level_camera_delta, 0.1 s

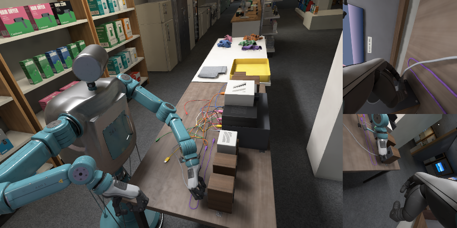R -198 598 382, 3 96 -28, 99 0 14, 17, tips 17 24 107, 17 69 108, 7 44 74. L 53 790 569, 53 81 -23, 38 1 92, 1, tips 19 -35 106, 19 -57 107, 7 -45 62. Base. Camera 830, -6 52 85, 99 12 0

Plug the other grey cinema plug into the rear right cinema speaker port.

R501501500500500500500t500499500i500500499m500500500 L509501499500500500499t501475483i506524480m500500500 B500500500
